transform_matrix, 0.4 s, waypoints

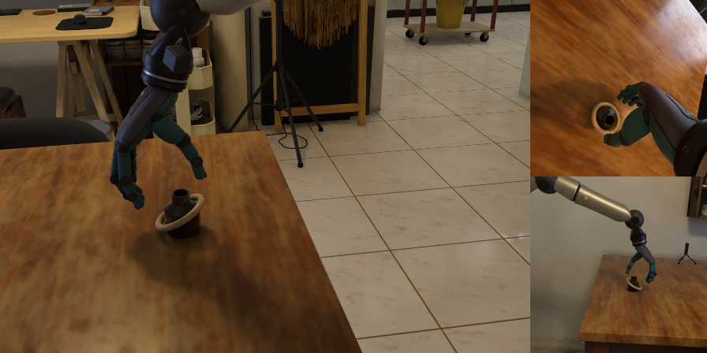R 580 447 871, -26 -21 -94, 63 70 -33, 76, tips 15 1 124, 21 93 126, 4 92 126, -12 93 122, -28 94 107. Camera 31 962 1227, 54 -73 -42, -81 -59 -2
matrix: -0.733 0.627 -0.264 0.580 0.678 0.704 -0.211 0.447 0.054 -0.333 -0.941 0.871; gripper: 0.076; thumb: 0.015 0.001 0.124; index: 0.021 0.093 0.126; middle: 0.004 0.092 0.126; ring: -0.012 0.093 0.122; little: -0.028 0.094 0.107

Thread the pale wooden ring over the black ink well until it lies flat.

matrix: -0.728 0.583 -0.360 0.583 0.680 0.682 -0.269 0.449 0.089 -0.441 -0.893 0.866; gripper: 0.077; thumb: 0.015 0.001 0.125; index: 0.021 0.093 0.125; little: -0.027 0.095 0.107
